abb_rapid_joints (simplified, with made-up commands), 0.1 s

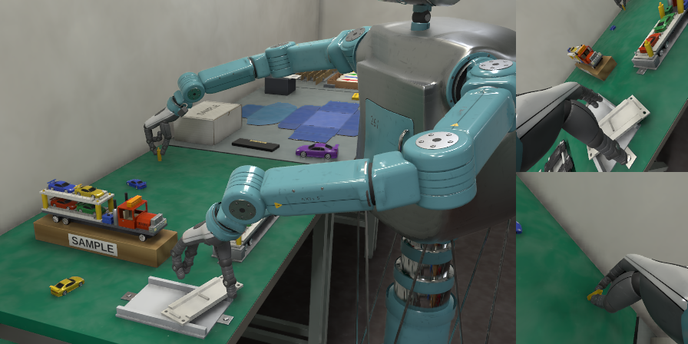R joints 64 70 -68 69 60 -44 40, 555 -593 32, 1 0 -100, 87 -50 0, 0, tips 15 34 124, 17 55 126, 6 44 67. L joints 87 42 -91 75 103 -45 -33, 602 198 55, 0 0 -100, -55 84 0, 96, tips 15 11 123, 23 -105 125, 6 -100 125. Torso joints 264. Base. Camera 797 1048 589, -30 -88 -36, -95 32 1
T_ROB_R: MoveAbsJ [64.2,70.3,-67.7,69.5,59.9,-44.2,39.9], v10, fine, tool0;
T_ROB_R: g_MoveTo 0.1;
T_ROB_R: Set_thumb [14.9,34.2,123.9];
T_ROB_R: Set_index [16.7,55.2,125.8];
T_ROB_R: Set_middle [6.4,43.5,66.5];
T_ROB_L: MoveAbsJ [86.9,42.0,-91.4,75.1,102.7,-45.2,-32.6], v10, fine, tool0;
T_ROB_L: g_MoveTo 96.0;
T_ROB_L: Set_thumb [15.4,11.2,123.3];
T_ROB_L: Set_index [23.2,-104.8,124.6];
T_ROB_L: Set_middle [5.8,-100.1,125.4];
Set_torso [264.4];
Set_base [0.0,0.0,0.0];

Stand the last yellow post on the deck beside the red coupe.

T_ROB_R: g_MoveTo 0.0;
T_ROB_R: Set_thumb [16.1,44.3,121.1];
T_ROB_R: Set_index [18.2,45.0,122.2];
T_ROB_R: Set_middle [6.4,43.5,63.5];
T_ROB_L: Set_thumb [15.6,12.6,122.8];
T_ROB_L: Set_index [23.5,-105.6,124.7];
T_ROB_L: Set_middle [6.8,-106.0,124.8];
Set_base [0.0,-0.1,0.0];
